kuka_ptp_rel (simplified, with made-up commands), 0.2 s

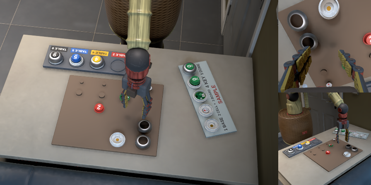R joints -8 36 28 69 0 47 23, 707 93 88, -1 -1 -100, -26 -96 1, 69. Torso joints 252. Base. Camera 1612 243 1426, -59 -9 -80, -18 98 2

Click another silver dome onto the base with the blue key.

PTP_REL {A1 -1.72, A2 3.74, A3 -1.78, A4 -4.09, A5 0.25, A6 2.13, A7 0.81}
